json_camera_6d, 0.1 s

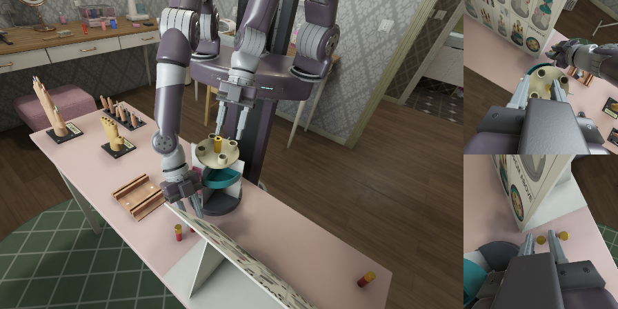R -109 174 628, 26 93 26, -79 36 -50, 31. L -6 -58 595, -22 95 20, -95 -26 16, 44. Base. Camera 618, 9 -75 -66
{"right": {"position": [-0.109, 0.174, 0.628], "rotation": [0.562, 0.070, -0.824, -0.786, 0.358, -0.505], "gripper": 0.031}, "left": {"position": [-0.006, -0.058, 0.595], "rotation": [-0.201, 0.157, -0.967, -0.954, -0.257, 0.157], "gripper": 0.044}, "base": [0.000, 0.000, 0.000]}

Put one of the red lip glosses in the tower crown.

{"right": {"position": [-0.110, 0.181, 0.635], "rotation": [0.562, 0.070, -0.824, -0.786, 0.356, -0.506], "gripper": 0.031}, "left": {"position": [0.037, -0.031, 0.584], "rotation": [-0.092, 0.182, -0.979, -0.983, -0.174, 0.060], "gripper": 0.044}, "base": [0.000, 0.000, 0.000]}
